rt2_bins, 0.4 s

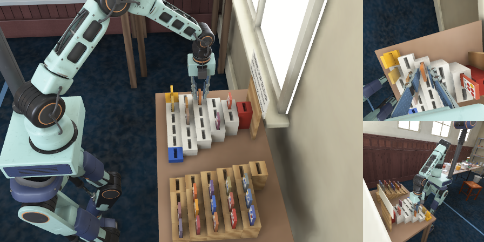R 525 264 95, 1 0 -100, 100 0 1, 26. Base. Camera 383 -730 1153, 4 63 -78, 100 -7 0

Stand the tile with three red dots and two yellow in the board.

0 128 125 152 128 128 128 207 128 128 128
